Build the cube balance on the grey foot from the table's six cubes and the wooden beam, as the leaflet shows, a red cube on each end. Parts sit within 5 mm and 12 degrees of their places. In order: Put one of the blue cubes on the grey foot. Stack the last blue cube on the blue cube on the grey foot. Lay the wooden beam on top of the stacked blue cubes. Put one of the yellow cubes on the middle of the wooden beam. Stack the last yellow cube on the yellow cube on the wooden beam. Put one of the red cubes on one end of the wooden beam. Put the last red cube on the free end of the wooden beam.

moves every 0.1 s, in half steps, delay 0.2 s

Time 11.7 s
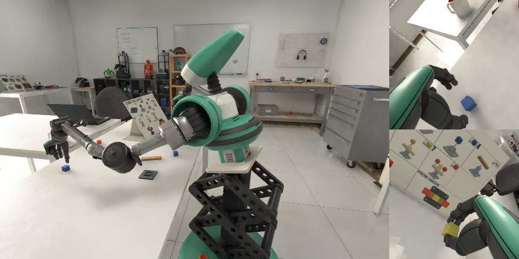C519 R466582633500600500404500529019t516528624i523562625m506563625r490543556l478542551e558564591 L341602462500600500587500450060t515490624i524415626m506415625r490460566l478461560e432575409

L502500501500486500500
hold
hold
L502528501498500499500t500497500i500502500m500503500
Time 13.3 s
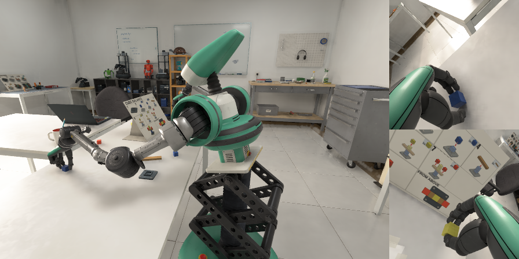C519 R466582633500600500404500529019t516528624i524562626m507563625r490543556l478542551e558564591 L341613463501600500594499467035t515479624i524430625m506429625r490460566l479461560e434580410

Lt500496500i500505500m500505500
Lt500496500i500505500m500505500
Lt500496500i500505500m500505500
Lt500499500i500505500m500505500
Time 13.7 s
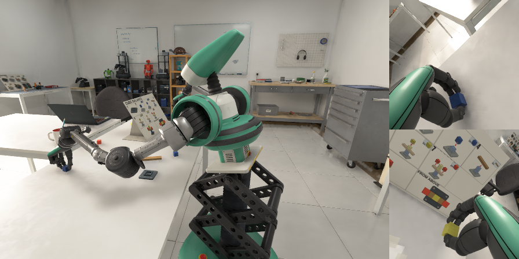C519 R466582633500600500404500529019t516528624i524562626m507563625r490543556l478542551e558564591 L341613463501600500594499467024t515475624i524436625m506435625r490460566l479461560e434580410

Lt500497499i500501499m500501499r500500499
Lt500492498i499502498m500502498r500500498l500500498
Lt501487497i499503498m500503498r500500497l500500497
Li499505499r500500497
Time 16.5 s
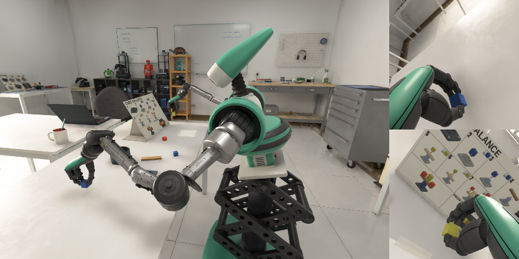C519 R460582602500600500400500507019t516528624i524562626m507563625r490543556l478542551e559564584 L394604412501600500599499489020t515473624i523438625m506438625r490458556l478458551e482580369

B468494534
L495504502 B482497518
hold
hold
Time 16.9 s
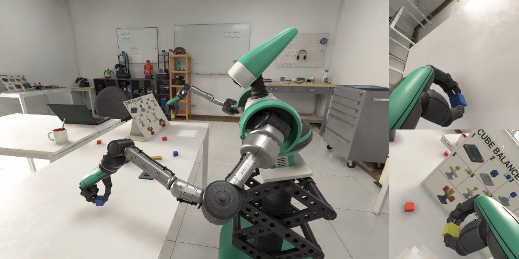C519 R460582586500600500400500495019t516528624i524562626m507563625r490543556l478542551e560564579 L418603390500600500600500501020t515473624i523438625m506438625r490458556l478458551e514580356

Lt500490497i499506498r500499500
hold
Rt502512497i499493497
hold
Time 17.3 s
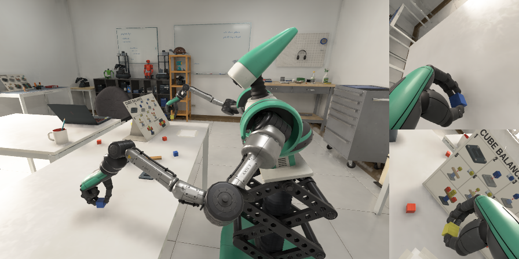C519 R459582586500600500400500494019t516528624i524562626m507563625r490543556l478542551e561564579 L418604389501600500600499502020t515473624i523438625m506438625r490457556l478458551e516580355

hold
hold
hold
hold
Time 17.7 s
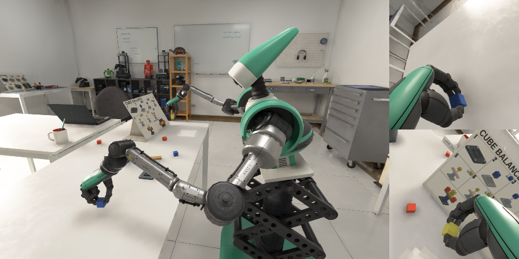C519 R460582586500600500400500494019t516528624i525562625m507563625r490543556l478542551e561564579 L418604389501600500600499502020t515473624i523438625m506438625r490457556l478458551e516580355

L511500525500502500500
L522502554500506500500
L535504581500508500500
L538502592500508500500
L541502599500508500500
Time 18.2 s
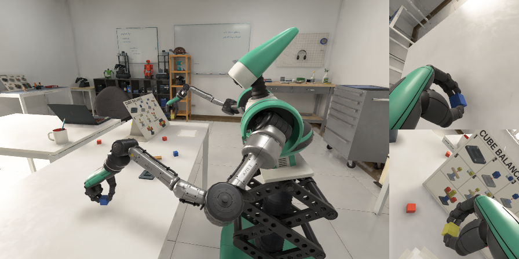C519 R460582586500600500400500494019t516528624i525562625m507563625r490543556l478542551e561564579 L420604394501600500600499500020t515473624i523438625m506438625r490457556l478458551e516581356

L543502600500510500500
L543504600500510500500
L542504601502508501500
L542504601502508501500
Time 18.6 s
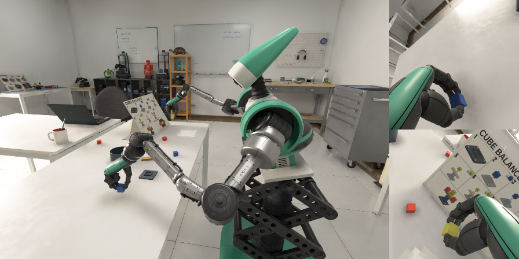C519 R460582586500600500400500494019t516528624i525562625m507563625r490543556l478542551e561564579 L428605413500600500600500494020t515473624i523438625m506438625r490457556l478458551e515585361

L543502600500510500500
L541502599500510500500e480512548
L540504596500508500500e480510548
L533504580500508500500
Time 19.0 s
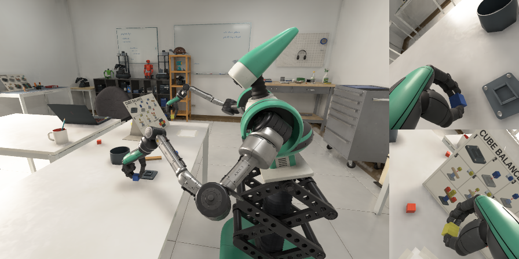C519 R460582586500600500400500494019t516528624i525562625m507563625r490543556l478542551e561564579 L437606434500600500599500488020t515473624i523438625m506438625r490457556l478458551e512590369

L526502560501506498500
L513498530
L506500510
L502500501500502500500
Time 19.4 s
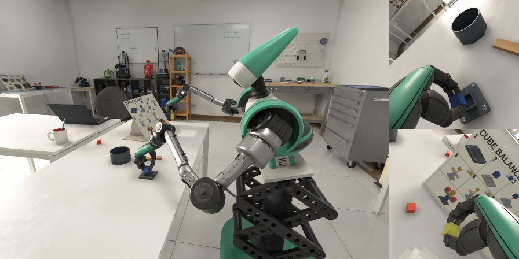C519 R460582586500600500400500494019t516528624i525562625m507563625r490543556l478542551e561564579 L443607450500600500598500483020t515473624i523438625m506438625r490457556l478458551e508591378

hold
hold
L499500497500498500500
L497502498500496500500
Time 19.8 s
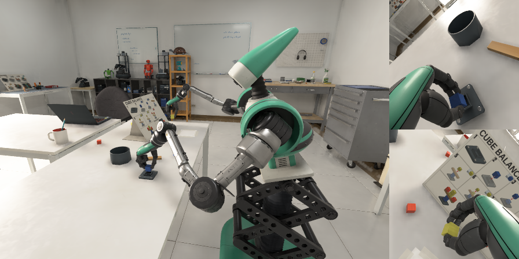C519 R460582586500600500400500494019t516528624i525562625m507563625r490543556l478542551e561564579 L444607452500600500598500481020t515473624i523438625m506438625r490457556l478458551e508592379

L495506497500492500500
L496508500
L498510499
L500510500
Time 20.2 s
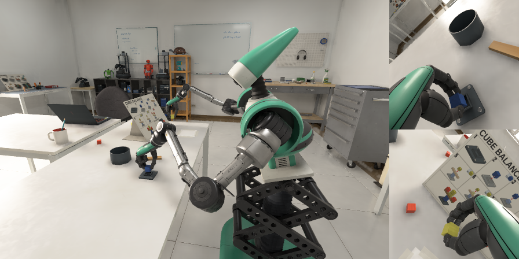C519 R460582586500600500400500494019t516528624i525562625m507563625r490543556l478542551e561564579 L444607452500600500599500484020t515473624i523438625m506438625r490457556l478458551e508592380

L500510500
L500510500
L500510500
L500508500
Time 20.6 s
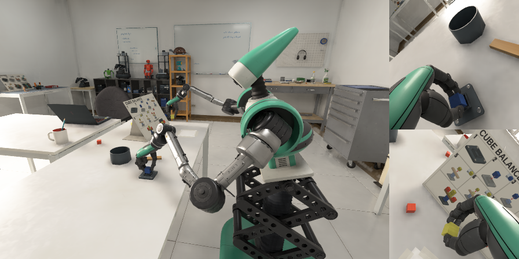C519 R460582586500600500400500494019t516528624i525562625m507563625r490543556l478542551e561564579 L443610452500600500599500485020t515473624i523438625m506438625r490457556l478458551e509593380

hold
L502502501
L503504499
hold
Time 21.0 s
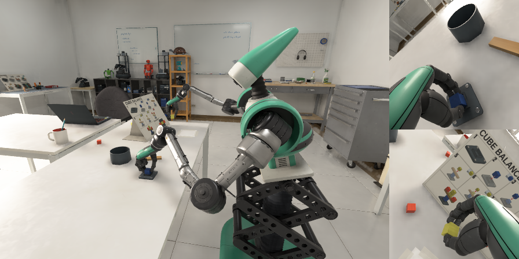C519 R460582586500600500400500494019t516528624i525562625m507563625r490543556l478542551e561564579 L443611452500600500599500485020t515473624i523438625m506438625r490457556l478458551e509593380

L500504500
L500502500
L500504500
hold
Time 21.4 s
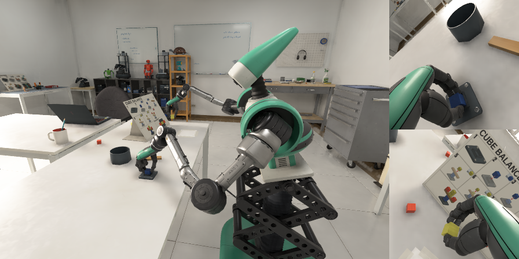C519 R460582586500600500400500494019t516528624i525562625m507563625r490543556l478542551e561564579 L443612452500600500599500485020t515473624i523438625m506438625r490457556l478458551e509593379

L500500500
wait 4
Ri498494499
Lt501490498i500505499m500504499
Lt501495499i500502499m500502499
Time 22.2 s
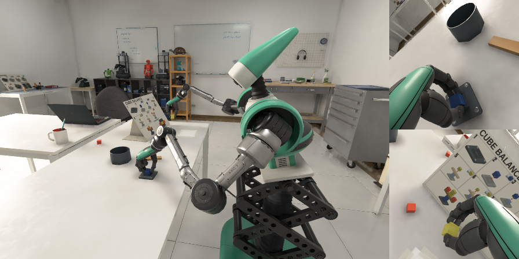C519 R460582586500600500400500494019t516528624i525562625m507563625r490543556l478542551e561564579 L443612452500600500599500485020t515473624i523439625m506438625r490457556l478458551e509593379

Lt500501500i499500500m500500499
Li500499500m500499500
Lt500501500i500498500m500498500
Lt500502500i500498500m500498500
Lt500503500i500497500m500497500
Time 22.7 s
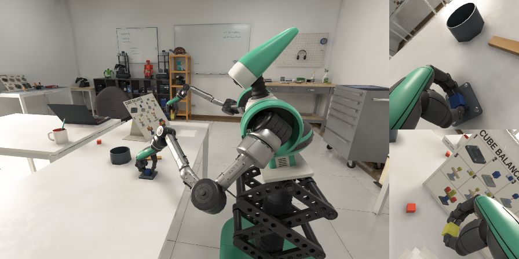C519 R460582586500600500400500494019t516528624i524562626m507563625r490543556l478542551e561564579 L443612452500600500599500485023t514475624i523437625m506436625r490457556l478458551e509593380

Lt500509500i500489500m500489500r500500503l500501501
Lt500514500i500483500m500484500r500501504l501502505
Lt501513500i500484500m500484500r500502507l500501504
Lt501507500r500501504l500501503
Lr500500503l500500502
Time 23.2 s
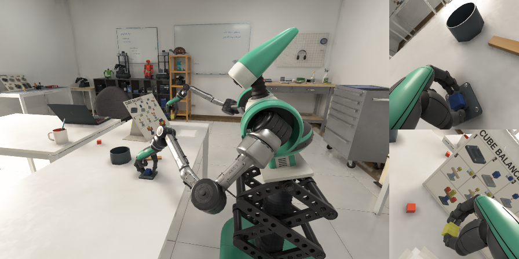C519 R460582586500600500400500494019t516528624i524562626m507563625r490543556l478542551e561564579 L443612452500600500599500485043t514483624i523426625m506425625r490457559l478460553e510593380

Rt500512497m499496499 Lr500500502
Li500499500l501500502
Lr500500502
L501492498r500501501l500500502
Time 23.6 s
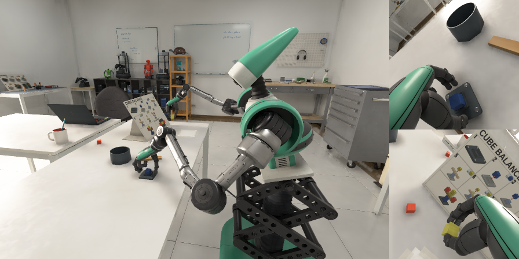C519 R460582586500600500400500494020t516528624i524562626m506563625r490543556l478542551e561564579 L443612452500600500599500485059t515490624i523417625m506416625r490459564l478460556e510593380

L501484498r500501501l500500502
L504470505500504500500r500501501
L510460515500512500500
L518460533500524500500
